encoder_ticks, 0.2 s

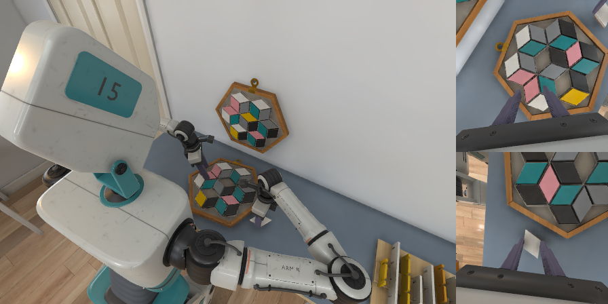R joints 77 75 -78 131 -94 91 -31, 334 -302 45, 0 0 -100, 100 -7 0, 43. L joints 94 25 -94 108 -94 73 27, 432 5 66, 13 -21 -97, -84 -55 0, 59. Torso joints 314. Base. Camera -75 -358 834, 62 31 -72, 45 -89 0
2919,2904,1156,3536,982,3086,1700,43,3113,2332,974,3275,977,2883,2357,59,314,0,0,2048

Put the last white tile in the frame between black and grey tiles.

2989,2838,1147,3539,1031,3126,1798,33,3126,2414,990,3363,997,2885,2304,59,314,0,0,2048
